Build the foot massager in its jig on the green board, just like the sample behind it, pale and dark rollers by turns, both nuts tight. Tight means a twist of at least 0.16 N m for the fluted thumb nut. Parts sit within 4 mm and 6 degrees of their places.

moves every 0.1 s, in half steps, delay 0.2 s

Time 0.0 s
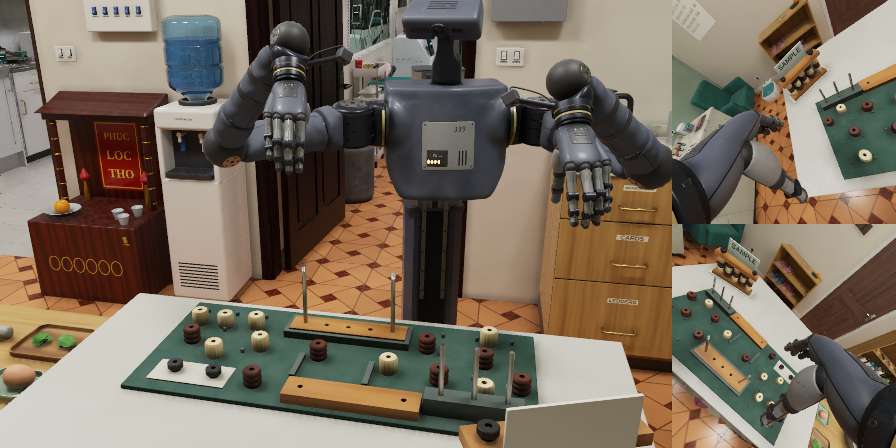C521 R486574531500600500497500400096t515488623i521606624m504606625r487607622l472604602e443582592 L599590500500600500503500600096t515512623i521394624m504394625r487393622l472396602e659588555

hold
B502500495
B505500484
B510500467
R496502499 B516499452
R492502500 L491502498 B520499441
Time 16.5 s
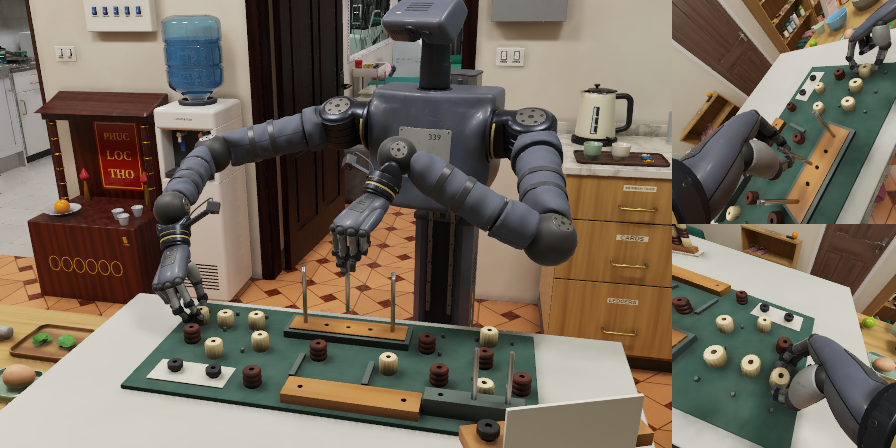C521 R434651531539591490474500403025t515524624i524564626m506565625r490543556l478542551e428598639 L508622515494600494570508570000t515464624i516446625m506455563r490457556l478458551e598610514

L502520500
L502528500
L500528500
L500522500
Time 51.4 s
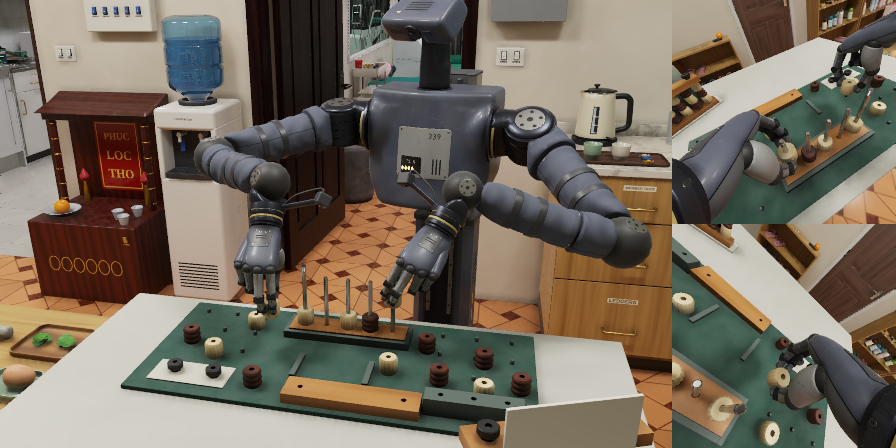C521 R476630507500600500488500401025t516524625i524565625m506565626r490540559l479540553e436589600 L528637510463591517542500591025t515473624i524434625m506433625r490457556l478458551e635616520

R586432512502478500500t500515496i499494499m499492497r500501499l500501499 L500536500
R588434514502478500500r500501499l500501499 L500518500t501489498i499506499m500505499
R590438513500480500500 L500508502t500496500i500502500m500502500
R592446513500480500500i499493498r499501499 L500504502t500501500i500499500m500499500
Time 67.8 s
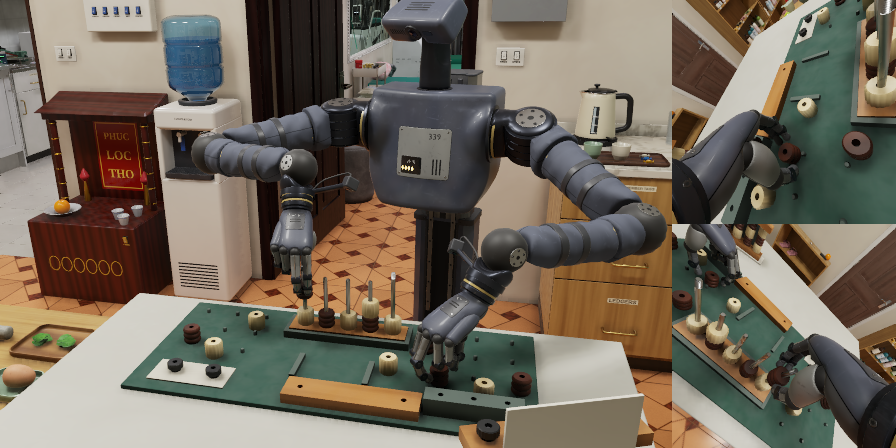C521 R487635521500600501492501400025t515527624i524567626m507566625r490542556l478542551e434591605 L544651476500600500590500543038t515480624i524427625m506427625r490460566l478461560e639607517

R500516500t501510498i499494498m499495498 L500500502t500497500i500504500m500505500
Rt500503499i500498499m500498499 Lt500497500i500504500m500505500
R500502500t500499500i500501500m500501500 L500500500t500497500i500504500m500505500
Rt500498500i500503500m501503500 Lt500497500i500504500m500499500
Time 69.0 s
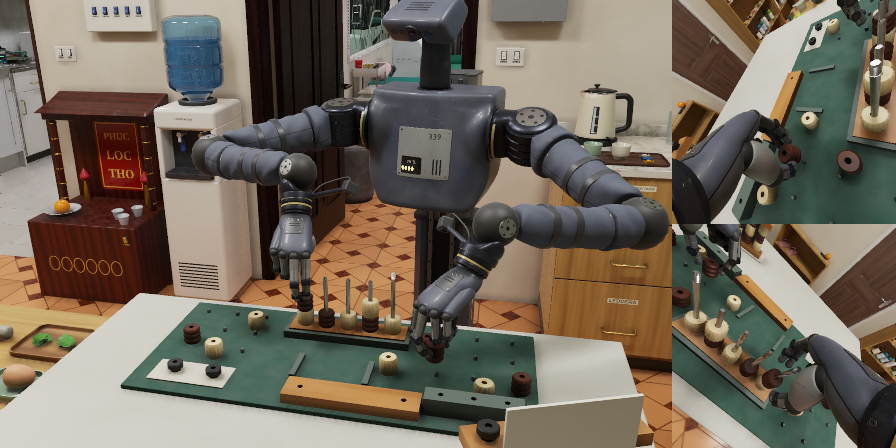C521 R484633521500600500490500400048t514516624i524578625m507578625r490540561l479539555e433590607 L541638482500600500583500555026t516475624i523435625m506434626r490460563l479460557e638602516

R417534516500516500500t501500500r500500502e483506552 L475420552500470498500t500487497r500500497l500500498
R429538513500514500500r500500502l500500502e488508543 L477420549502470498500l500500498
R447532510500512500500 L477422549502468500500r500499497l500499498
R469524506r500500501 L477424551500468500500l500499498
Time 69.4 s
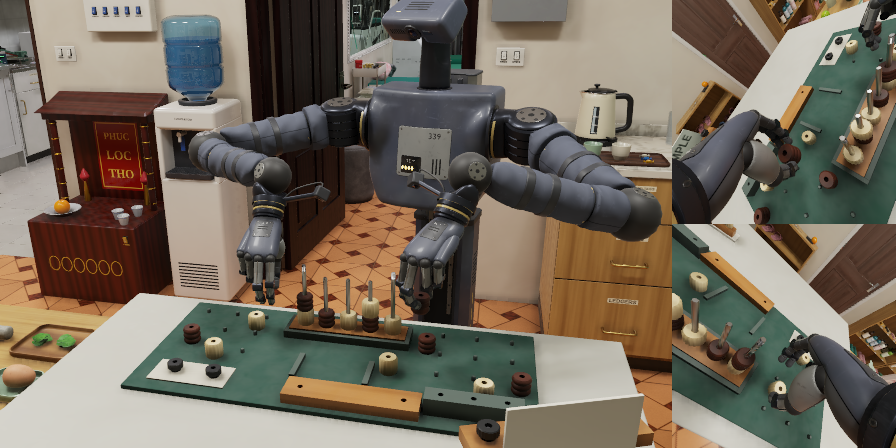C521 R468639524500600500479500402048t515515624i524578625m507578625r490540565l478539559e430591617 L536620493500600500569500573025t515475624i524436625m507435625r490460560l479460554e630597512

R486516503500504502500 L476426554500470500500
R494508501 L474438556502474500500t501487497r500499498l500499498e432452486
L476456555502476498500e441436491
L483484540500482498500e466444494
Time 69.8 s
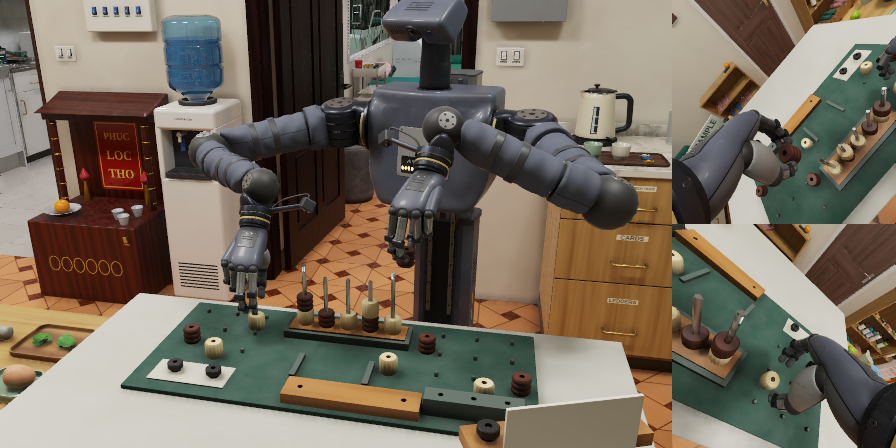C521 R463642525500600500475500403048t515515624i524578625m507578625r490540566l478539559e429592619 L530605505499600500551501586025t515475624i524435625m507435626r490459558l478459552e616588508

R502500500 L490510522500488500500r500499499e487466498
L496518509e502482500
L500512502e504484501
Le504498499
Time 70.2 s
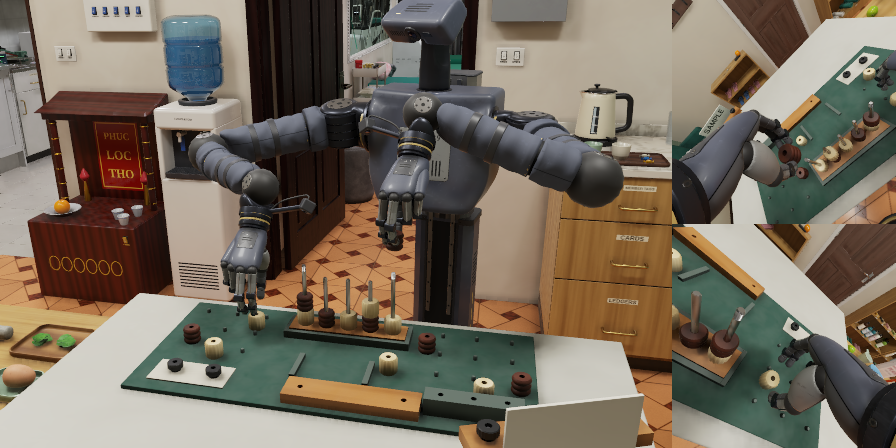C521 R463642525499600500475500403048t515515624i524578625m507578625r490540566l478539559e429592619 L528605511500600500542501591025t515475624i524435625m507435626r490458556l478458551e612579507

L500500500
hold
hold
R500512500 L500508500
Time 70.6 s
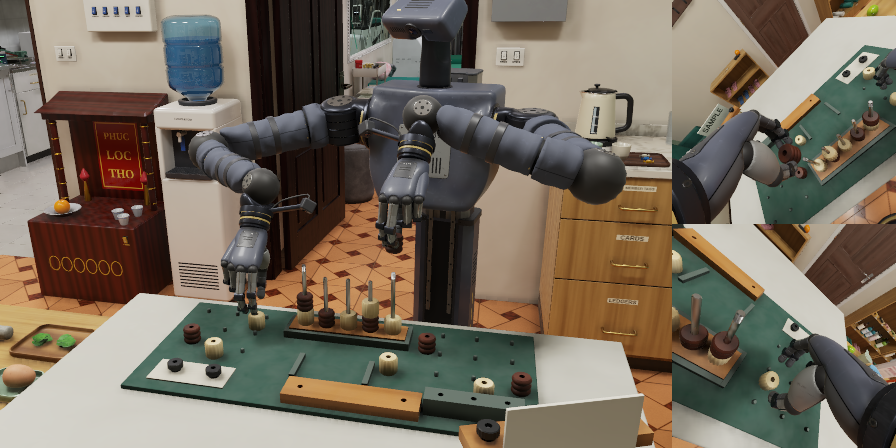C521 R463643525499600500475500403048t515515624i524578625m507578625r490540566l478539559e429592619 L528606511500600500542500591025t515475624i524435625m507435626r490457556l478458551e612579507

R500526502 L500518500
R502532502500500498500 L500528498
R502530500t500504500i500496500m500496500 L500530498
R500524500t500505500i500495500m500495500 L502530498
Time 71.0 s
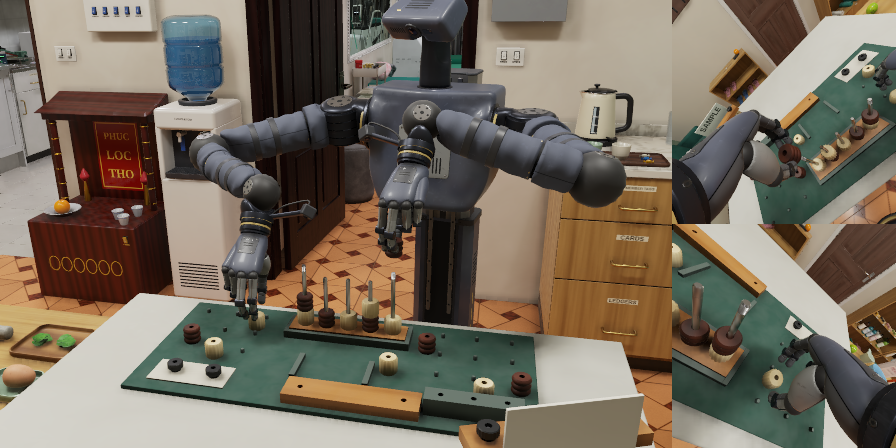C521 R463647525500600500475500403048t515515624i524578625m507578625r490540566l478539559e429594620 L528609510500600500542500591025t515475624i524435625m507435626r490457556l478458551e613581507

R500514502t500505500i500495500 L502526498
R500506502t500504500i500495500m500495500 L500518500
Rt500504500i500495500m500495500 L500512502
Rt500504500i500495500 L500510500
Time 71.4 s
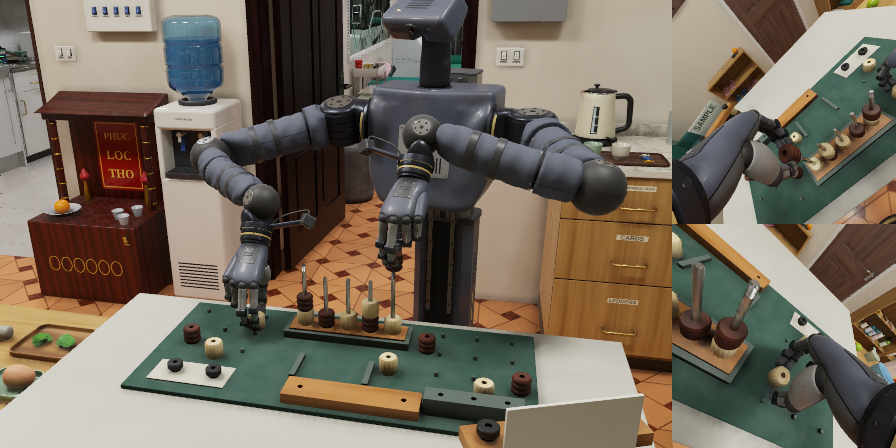C521 R463651525500600500475500403037t515520624i524572625m507573625r490540566l478539559e430595620 L528615510500600500542500591025t515475624i524435625m507435626r490457556l478458551e614584508

Rt500504500i500495500m500495500 L500510500
Rt500504500i500495500m500496500 L500510500
Rt500504500i500495500m500495500 L500510500
Rt500501500i499499500m499500500
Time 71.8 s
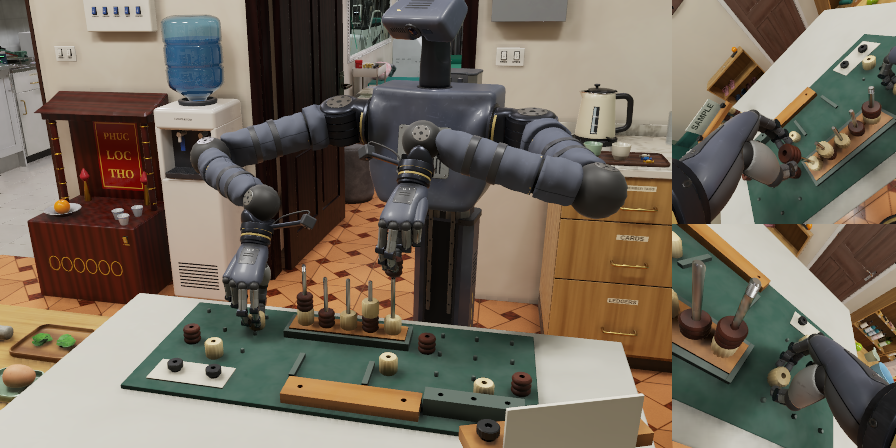C521 R463651525500600500475500403028t515524625i524567626m507567625r490540566l478539559e430595620 L528617510500600500542500591025t515475624i524435625m507435626r490457556l478458551e614586508

Rt500507498i499497499m500498499r500500499l501500499
Rt501513497i499495498m500496498r500500497l501500497
Rt501515496i499493498m500494498
R500496500r500500497 L500502500
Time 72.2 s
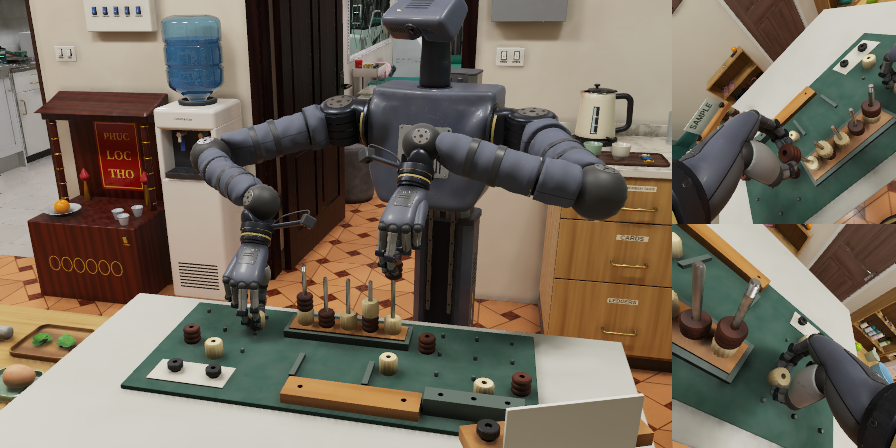C521 R463651525500600500475500403026t515526624i524566625m506567625r490540565l479539558e430595620 L528618510500600500542500591025t515475624i524435625m507435626r490457556l478458551e614586508

R502484500i499492498m499493498r500500497l501500498 L500510500
R502466500498496500500l501500498 L500522502e504504499
R504440499500488500500r500500497l500500498e494474501 L500536502
R508420499500482500500l500500498e494462501 L500548500
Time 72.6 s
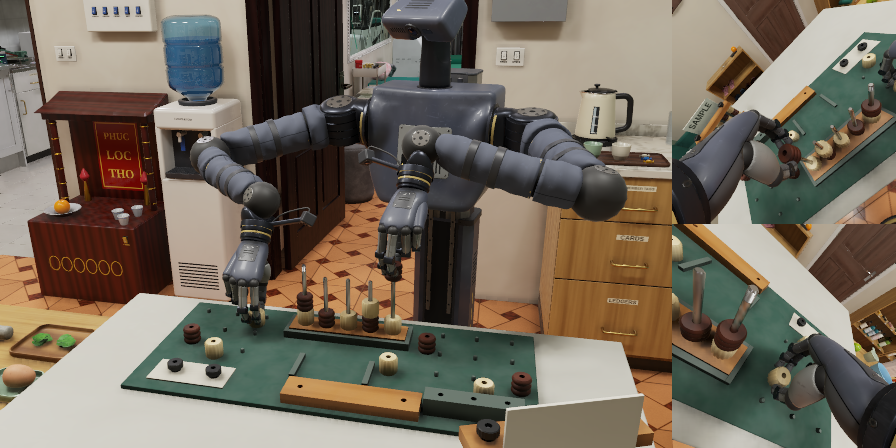C521 R464647525500600499476500403025t515526624i524566625m506566625r490540561l479540555e429595620 L528620510500600500542500591025t515475624i524435625m507435625r490457556l478458551e614587508

R522404496500476500500r500501497l500500498e495456497 L500556498
R538402495500474500500 L502562500
R553406488500472500500r500501498l500501498 L502552500
R566414485502472500500 L500540500
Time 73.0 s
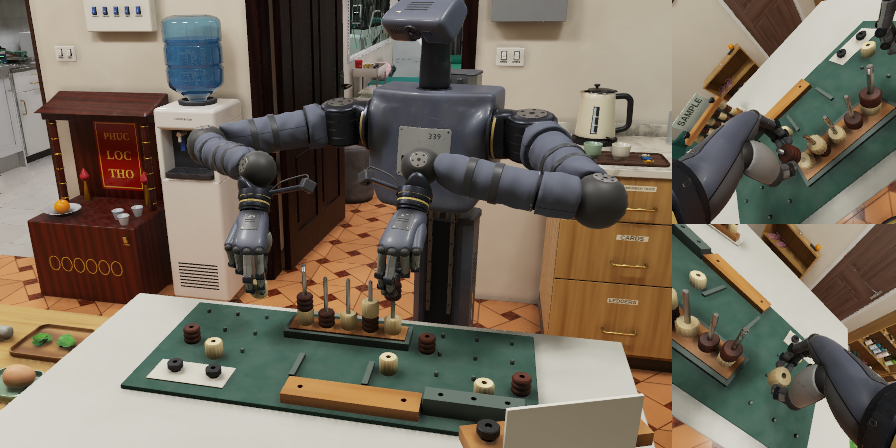C521 R468628525500600499492499400025t515526624i524566625m506566625r490541558l479540553e429586619 L528632510500600500542500591025t516475624i524435625m507435625r490457556l478458551e615592508

R578424483502472500500 L500526498
R584434482500474500500r499501499l500501499 L500514500t501490498i499504499m499506498
R584452482500476500500e524474443 L500506500t500497499i500501499m500502499
R578472483500478500500e525478448 L500504500t500501500i500499500m500499500
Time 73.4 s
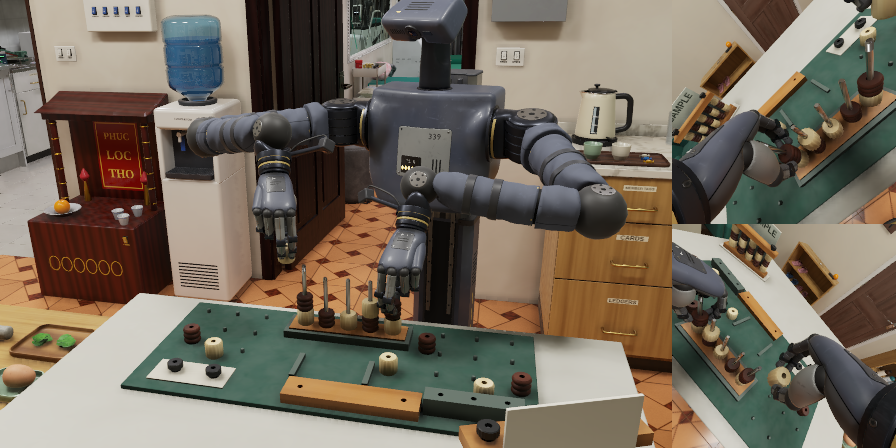C521 R484611521500600500513500401025t515526624i524565625m506566625r490541557l478541552e432580608 L528638510500600500542500591025t516475624i524435625m507435625r490457556l478458551e616596509

R559496487500484500500r500502499 Lt500502500i500498500m501498500
R533514494500490500500 Lt500503500i500496500m500496500
R512516498500494498500 L500494500t500504500i500496500m500495500
R502514502 L500490502i500494500m500494500r500501502l500501502
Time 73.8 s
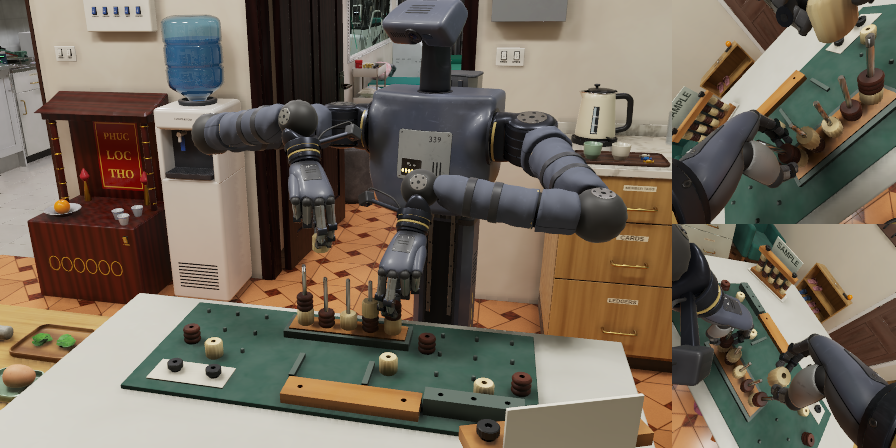C521 R497609518499600500525500403025t515526624i524565625m506566625r490543556l478541551e436578599 L528639510500600500542500591030t516478624i524433625m507433625r490457556l478458551e616597509

L500472500t500507500i500490500m500490500r500501504l501502503
R500502500 L505456495500502500500t499504500r500503505l501502505e506470497
L530456474500506500500m500495500r500501506l500501503
L556464451500512500500i499499500
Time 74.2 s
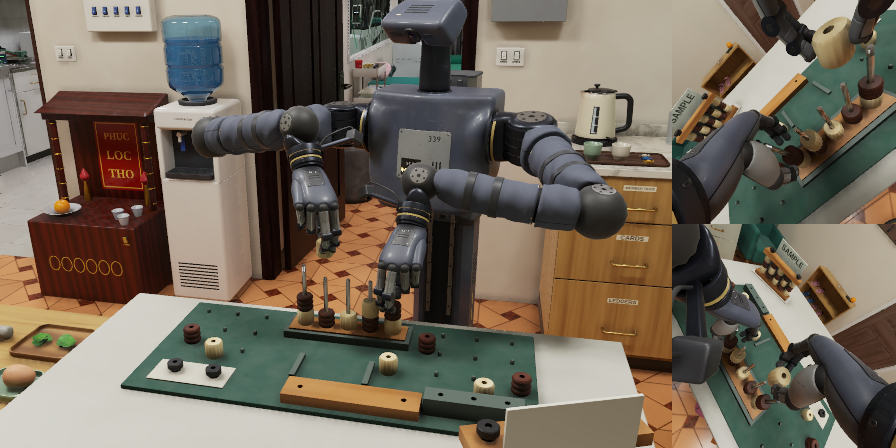C521 R497611519500600500526500404025t515526624i524565625m506566625r490543556l478541551e436578599 L528633510500600500542500591046t515484624i524423625m507423626r490459560l479460554e616593509

L574484437500516500500r500499503l500500502
L580500430500516500500r500500502
L582512427500516500500r500500502
L582516427500516500500l500500502e591492538
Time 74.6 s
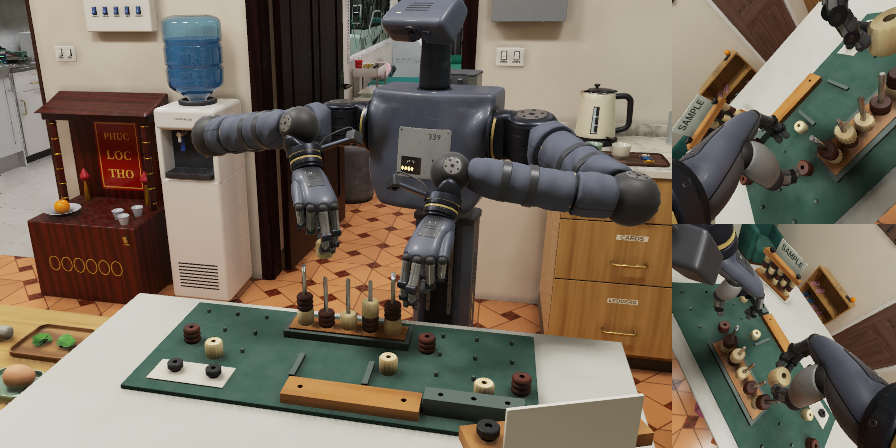C521 R497611519500600500526500404025t515526624i524565625m506566625r490543556l478541551e436578599 L542629497500600500552500586048t515484624i523422625m507422626r490459564l478461557e636590512

L582520427500516500500e581492540
L582524427500514500500e568494538
L580528428500514500500l501500501e555496534
L576528430500516500500
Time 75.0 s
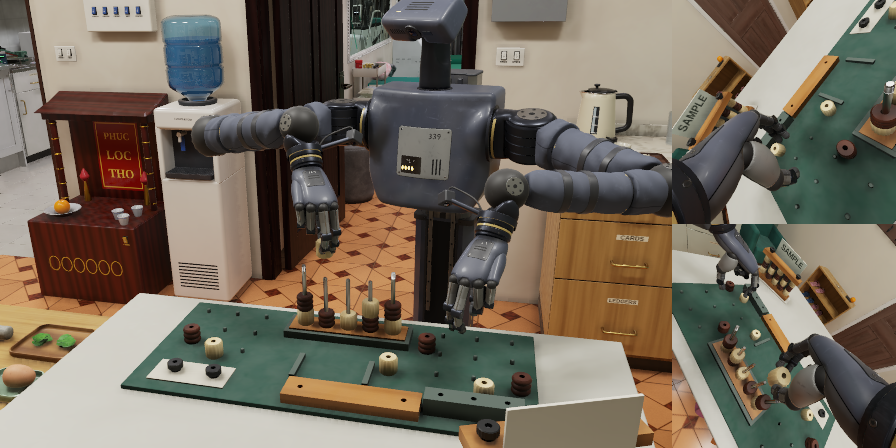C521 R497611519500600500526500404025t515526624i524565625m506566625r490543556l478541551e436578599 L560633481500600500561500579048t515484624i523422625m507422626r490459566l478461559e654589521

L564530443500514500500
L549530458498510500500
L528526476498506500500
L512522490500504500500
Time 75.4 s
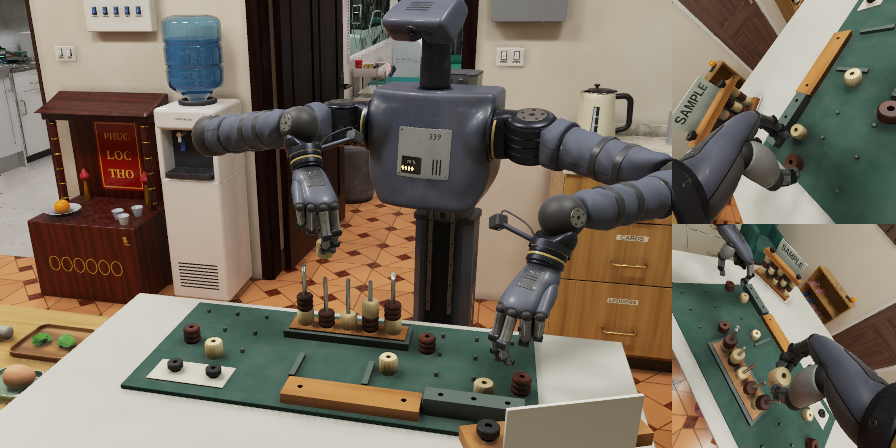C521 R497611518500600500526500404025t515526624i524565625m506566625r490543556l478541551e436578599 L574640469500600500569500573048t515484624i523422625m507422626r490459566l479461559e661589526

L504512497
hold
Rt500513497
hold
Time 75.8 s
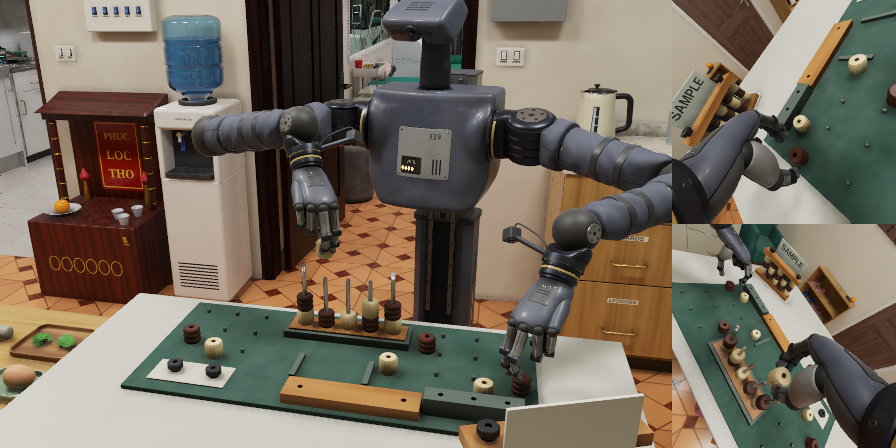C521 R497611518500600500526500404025t515526624i524565625m506566625r490543556l478541551e436578599 L576643467500600500570500571048t515484624i523422625m507422626r490459566l479461559e661590526

R500502500 L500502500
R500510500 L500512500
R500518498 L498524500
R500526498 L498530502
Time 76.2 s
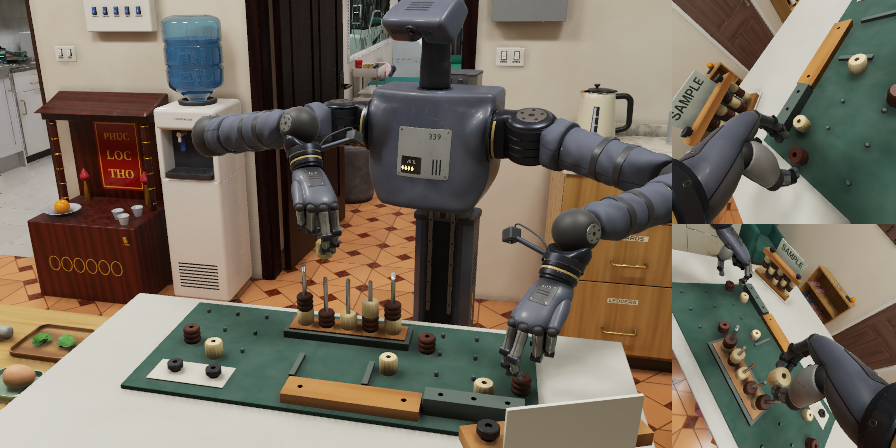C521 R497612518500600500526500404025t514526624i524565625m506566625r490543556l478541551e436579599 L576644467500600500570500571048t515484624i523422625m507422626r490459566l479461559e661590526

R500532498 L500530502t500496500i500504500m500505500
R498530498 L500522502t500495500
R498526500 L500514500t500495500i500505500m500506500
R500518500 L498506500t500496500i500504500m500506500
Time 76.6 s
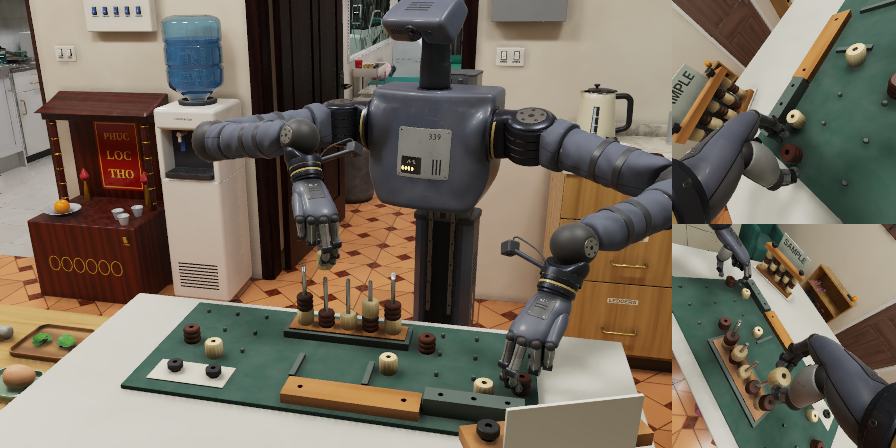C521 R497618518500600500526500404025t514526624i524565625m506566625r490543556l478541551e436582600 L576650468500600500570500571042t515482624i523425625m507425626r490459566l479461559e661592526

R500512500 Lt500496500i500504500m500506500
R500510500 Lt500496500i500504500m500506500
R500510500 Lt500496500i500504500m500506500
R500510500 Lt500496500i500504500m500506500
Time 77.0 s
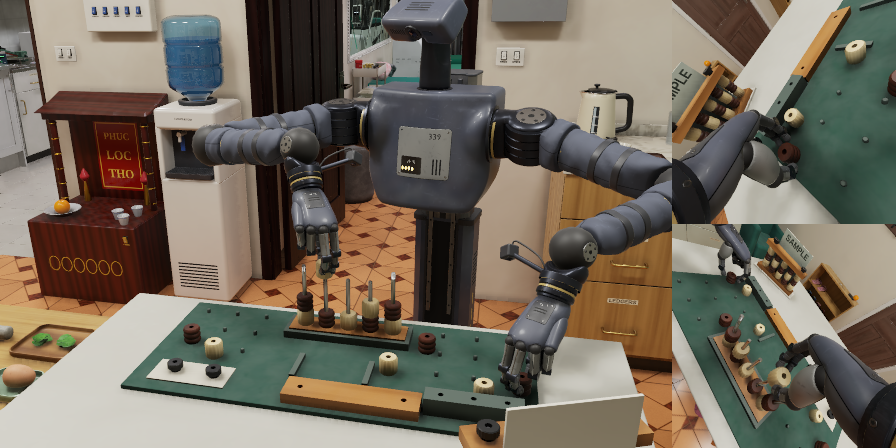C521 R497621518500600500526500404025t514526624i524565625m506566625r490543556l478541551e436584600 L576651468500600500570500571031t515477624i523430625m507432626r490459566l479461559e661592526

R500510500 Lt500501500i500504500m500501499
Li500504500
R500502500 Li500505500
Lt500495500i500500499m499502500
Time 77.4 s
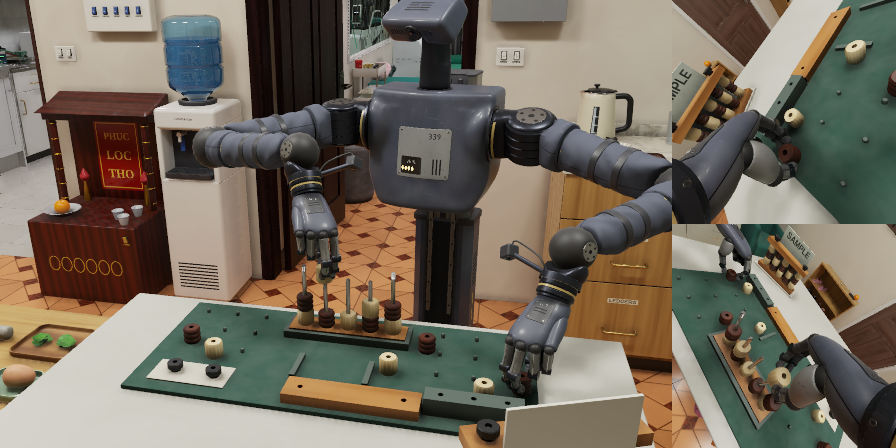C521 R497623518500600500526500404025t514526624i524565625m506566625r490543556l478541551e436585600 L576651468500600500570500571029t515478625i523434625m507434625r490459566l479461559e661592526

Lt501489498i500502499m499505499r500500499l500500499
R500502502 Lt501484496i499504498m499507498r500500497l500500497
R500512502 Lt501489497i499504499m500505498
R502524502 Lm500506498r500500497l501500497
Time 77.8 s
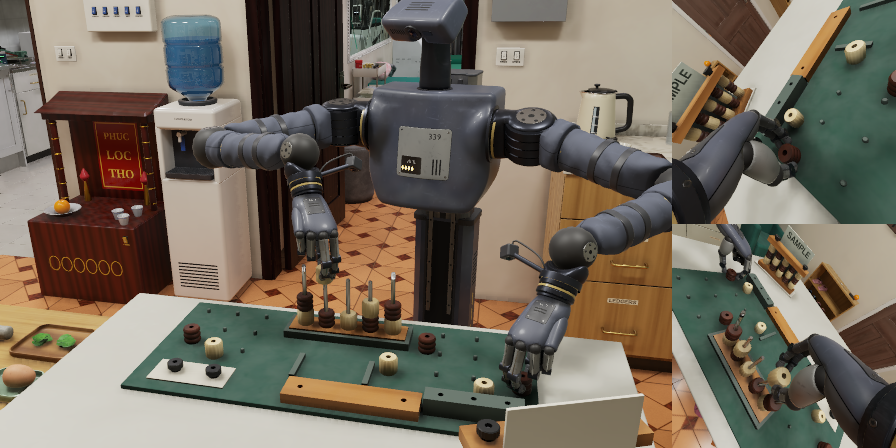C521 R497623518500600500526500404025t514526624i524565625m506566625r490543556l478541551e436585600 L576651468500600500570500571026t515475624i524435625m506435625r490459565l479461558e661592526

R502540500 Lt500491498r500500497l501499498
R502552502 Ll501499498
R500552502 Lr500500497l500500498
R500542502 L500498500
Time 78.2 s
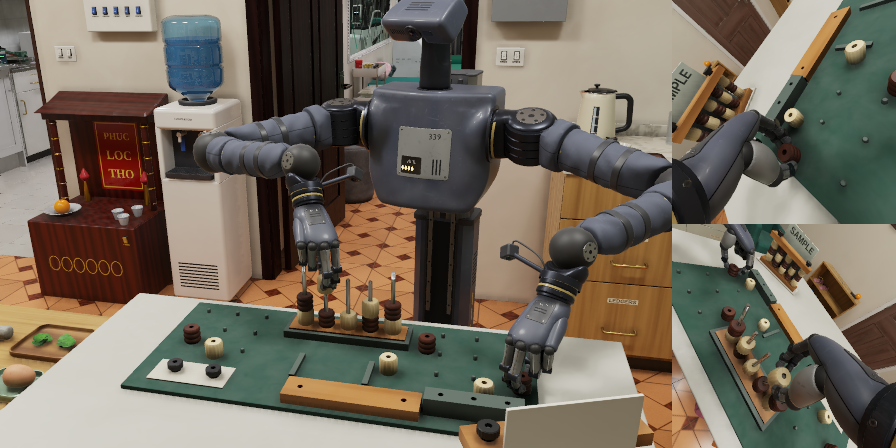C521 R497632518500600500526500404025t514526624i524565625m506566625r490543556l478541551e436589601 L576651468500600500570500571026t515475624i523435625m506435625r490459561l479460555e661592526

R500528502 L498484502r499500497l500500498
R500516502t501510498i499494498m501495498 L493468505
R500508500t500503499i500498499m500498499 L473456519
R500504500t500499500i500501500m500501500 L450452536r500499498l500499499
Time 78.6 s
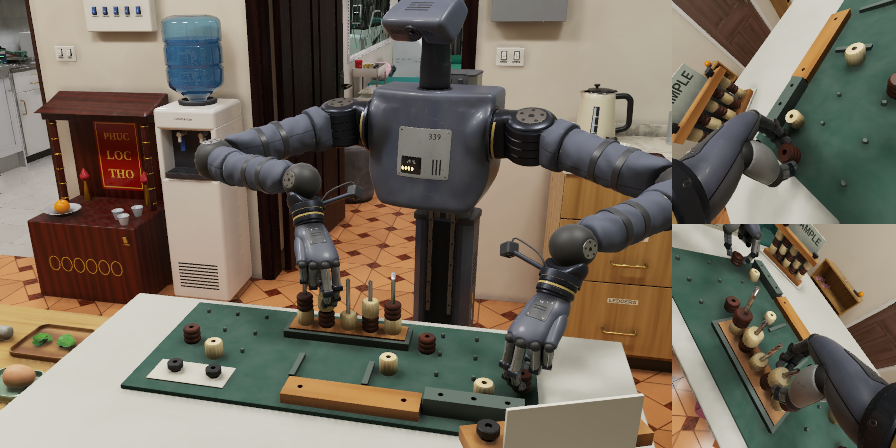C521 R498638518500600500526500404025t514526624i524565625m506566625r490543556l478541551e436593601 L575647468500600500570500571026t515475624i523435625m506435625r490460558l479460553e661592526

Rt500498500i500503500m499502500 L434450547e471488477
Rt500497500i500504500m500504500 L425446553e464486472
R500498500t500496500i500504500m500504500 L421444556500498500500t500489498i500506499m500507498r500498499l500499499
R500492500i500505500m500504500r500499502l500499502 L423444555t500487497m500508497
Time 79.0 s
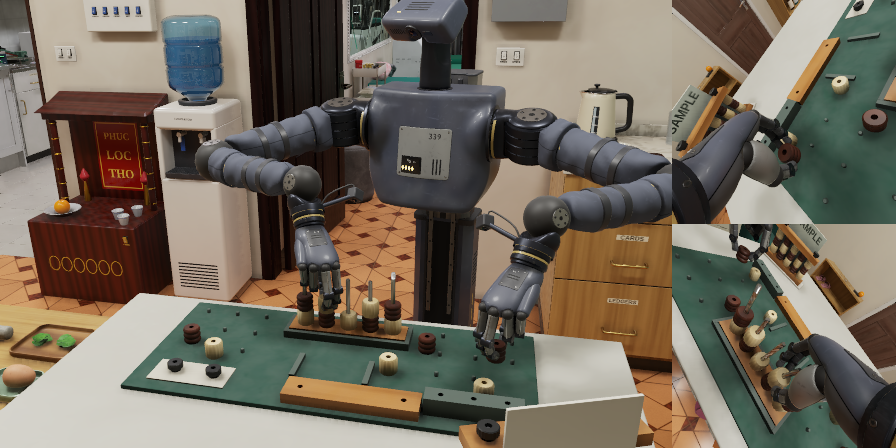C521 R498639518500600500526500404030t514523624i524568625m506568625r490543556l478541551e436593601 L562636477500600500570500571026t515475624i523435625m506435625r490459557l478459552e655589522

R500472500t501493500i500509500m500508500r500498506l501498505 L423444555t500486497
R498452500500502500500r500498504l500499504 L423444555
R494432499500508500500r500497504 L423442555
R485418497500516500500r500498504l500500502e499454494 L423444557500498500500t500488497m500507497e421472470
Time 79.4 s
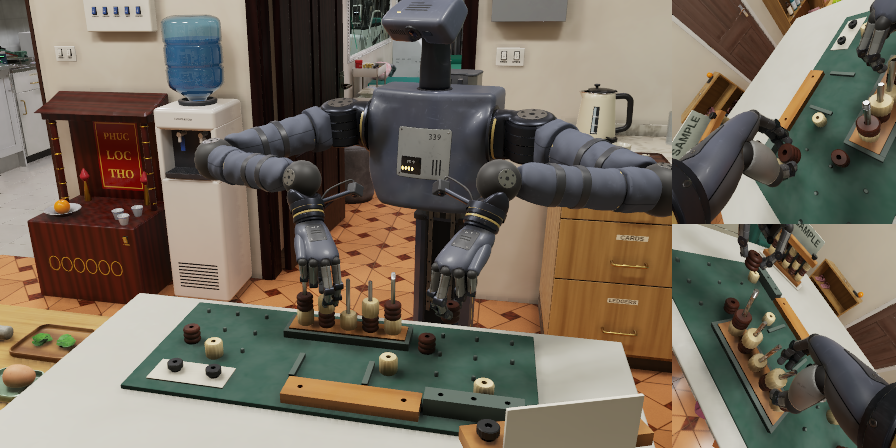C521 R497633518500600500526500403045t515517624i524577625m506576625r490541560l478540555e436591601 L545624489500600500569500572025t515475624i524435625m506435625r490457556l478458551e642587514

R465418488500520500500 L421446558t500490498i499504499m500506498e414470474
R443432480500520500500 L421448556e408468479
R424470474500520500500r500500502l501500502 L419454556e405472483
R411506470500520500500 L417462558t500490498e403470492
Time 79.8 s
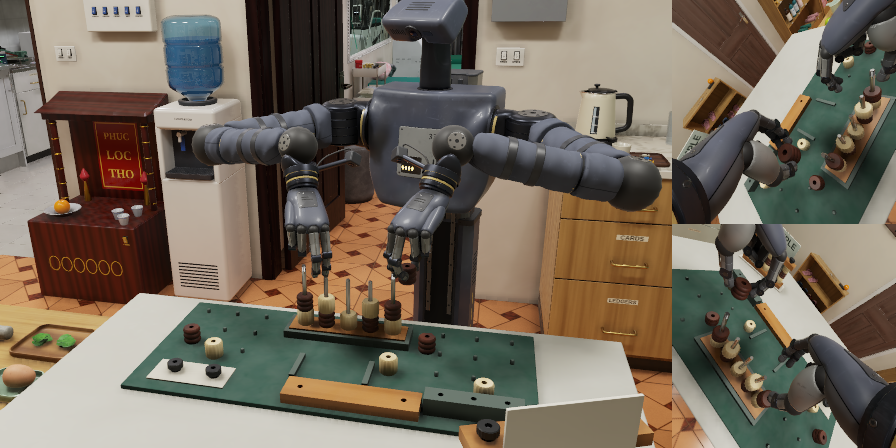C521 R490617516500600500513500401048t515515624i524578625m506578625r490539564l478540557e435582601 L528612501500600500569500573025t515475624i524435625m506435625r490457556l478458551e624581509

R409536471500520500500r500501501 L421476558500498500500
R413548472500520500500r500501501l500500501 L430490550
R417552471500520502500 L451508534
R419556473500522502500 L475522519
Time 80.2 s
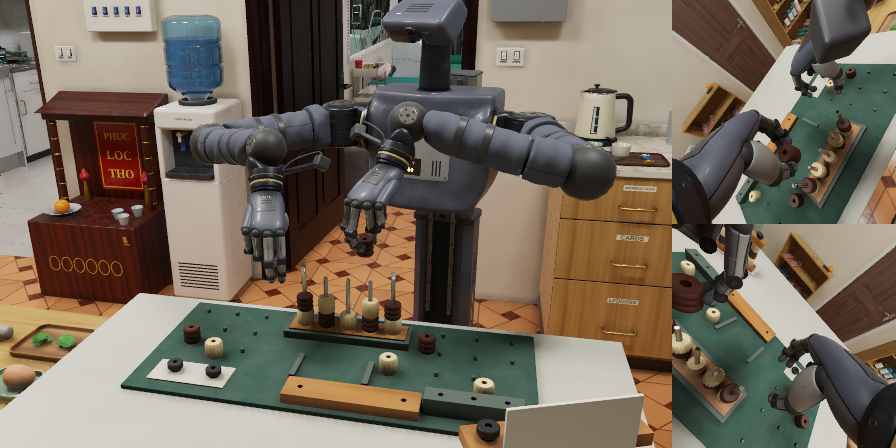C521 R471622509501600500498500400048t515515624i524578625m506578625r490540566l479540558e434585604 L511607513500600500568500573026t515476624i524435625m506435625r490457556l478458551e604576508

R421560472498522502500l500499501e502518500 L491520508
R426558473498520500500 L498512502
R437552479498516500500 L500506500
R452544485498514500500
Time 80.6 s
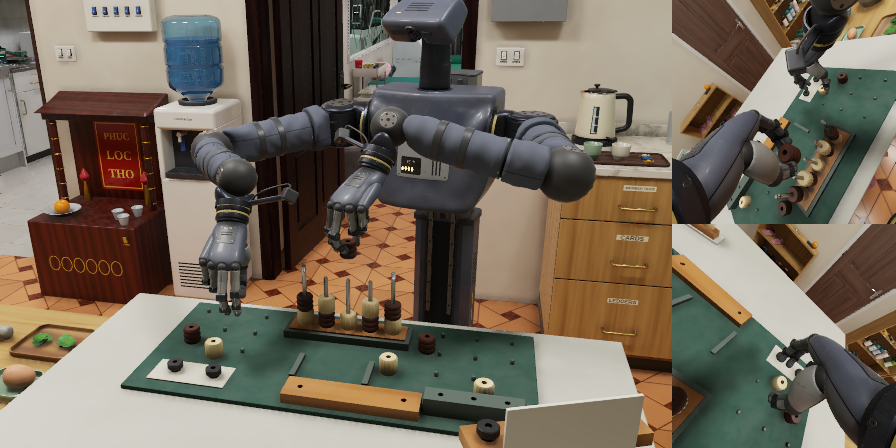C521 R454635503500600500482500402048t515515624i524578625m506578625r490540566l478539560e434589604 L507610516500600500568500573026t515476624i524435625m506435625r490457556l478458551e600578508

R473532489500510500500
R489522496500506502500
R498510498
hold
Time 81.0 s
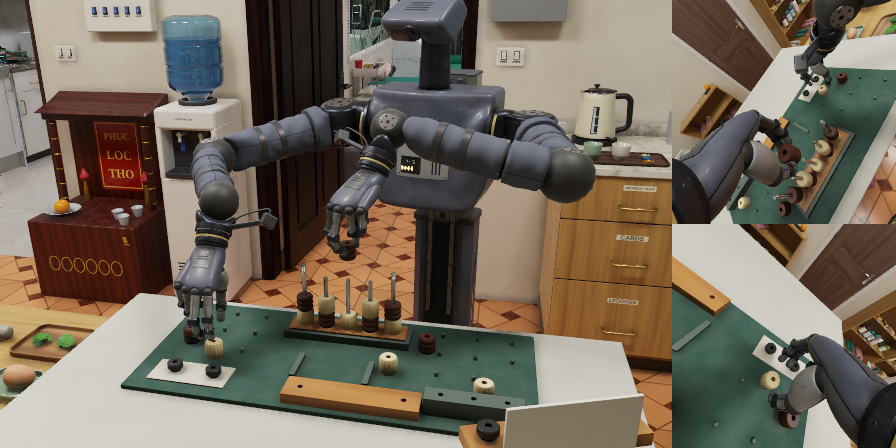C521 R447642501500600500475500403048t515515624i524578625m506578625r490540566l478539560e435592603 L507611516500600500568500573026t515476624i524435625m506435625r490457556l478458551e600578508

hold
R500512500 L500508500
R500524500 L500518500
R500532500 L500528500
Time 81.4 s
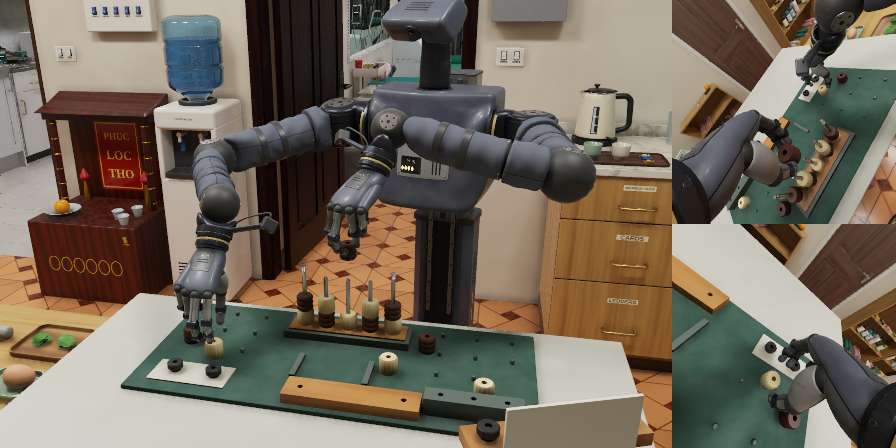C521 R447644501500600500474500403048t515515624i524578625m506578625r490540566l478539560e435593603 L507611516500600500568500573026t515476624i524435625m506435625r490457556l478458551e600579508

R500530500t500504500i499496500m501496500 L500530500
R500522500t500505500i499495500 L500528500
R500514500t500505500m500495500 L500526500
Rt500504500i500496500m500495500 L500518500
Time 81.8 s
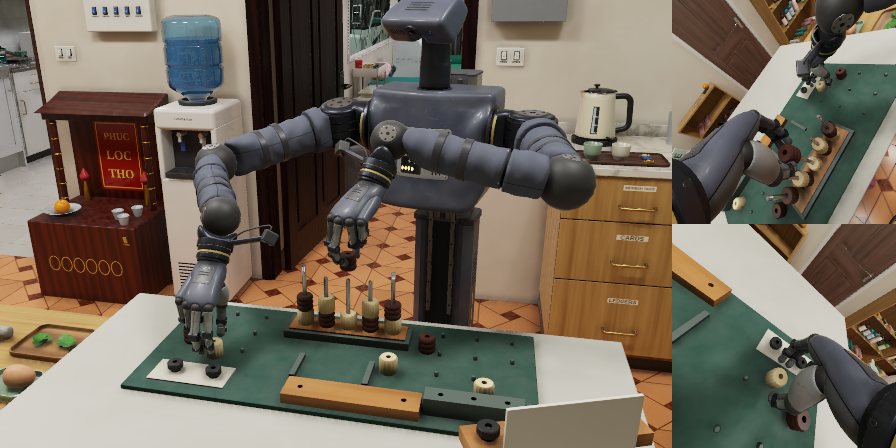C521 R447650500500600500474500403042t515518624i523575625m507575625r490540566l478539560e436596603 L507618516500600500568500573026t515476624i524435625m506435625r490457556l478458551e600582508

Rt500504500i500496500m500495500 L500512500
Rt500504500i500496500m500495500 L500508500
Rt500504500i500496500m500495500 L500510500
Rt500504500i500496500m500495500 L500510500
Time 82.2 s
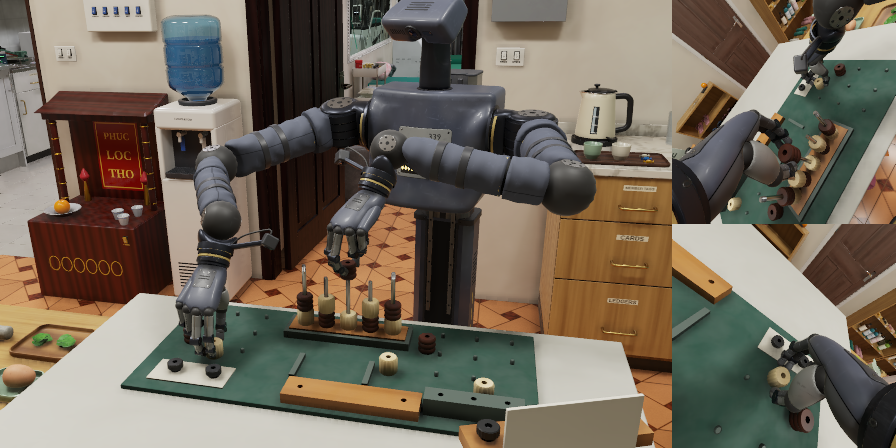C521 R447651500500600500474500403032t515522624i523570625m506569625r490540566l478539560e436596603 L507621516500600500568500573026t515476624i524435625m506435625r490457556l478458551e601584508

Rt500504500i500496500m500495500 L500510500
Rt500499500i500496500m500501500 L502506500
Rt500503499i500499500m500498499
Rt500509498i500498499m500496498r500500499l501501499
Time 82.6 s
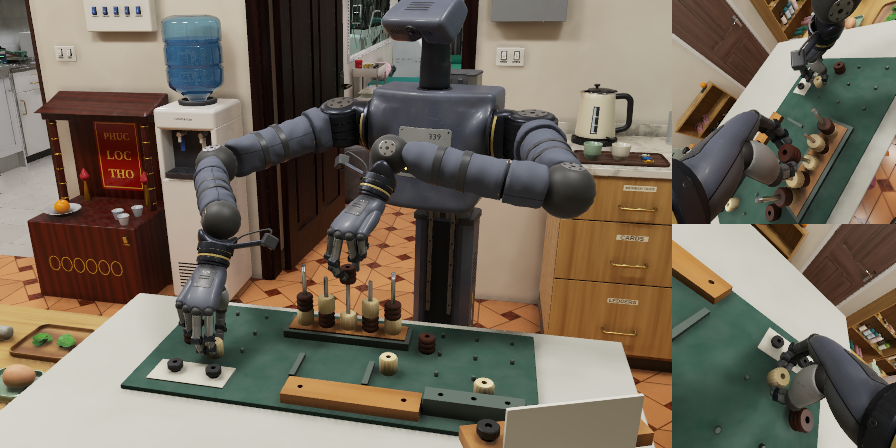C521 R447650500500600500474500403028t515523625i524566625m507566626r490540566l478539560e436596603 L507623516500600500568500573026t515476624i524435625m506435625r490457556l478458551e601585508

Rt501515497i499496499m500493498r500500497l501500497
Rt501511498m500495499l501501497 L498502502
Rm499494498r500500497 L500512502
R500498500r500500497l501500497 L500524500
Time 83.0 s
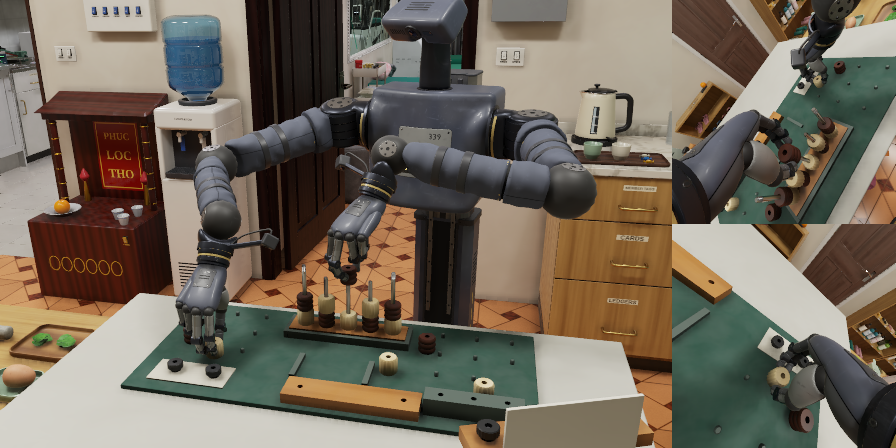C521 R447650500500600500474500403026t515526624i523567625m507566625r490540564l479539557e436596603 L507623516500600500568500573026t515476624i524435625m506435625r490457556l478458551e601585508

R502486500t500510498l500500498 L500540498
R507468503500498500500m500494498r500500497l500500498 L500552500e504520501
R523452512500496500500t500511497i500495498r500500497l500500498e491474508 L500552500
R541440521500494500500l500501498 L502542502
